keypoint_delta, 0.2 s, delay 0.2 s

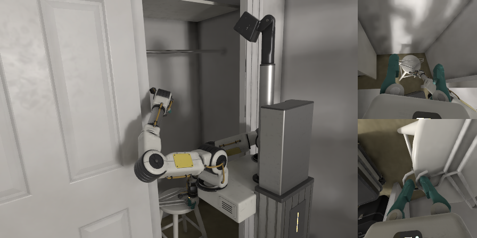R 32 883 1301, -11 98 15, -56 -19 81, 12. L -101 215 1099, -14 49 86, 97 -11 22, 72. Camera 1349, -1 23 97, 100 5 0

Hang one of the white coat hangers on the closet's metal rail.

R500504501494498510507503490 L500500500500501500500500500
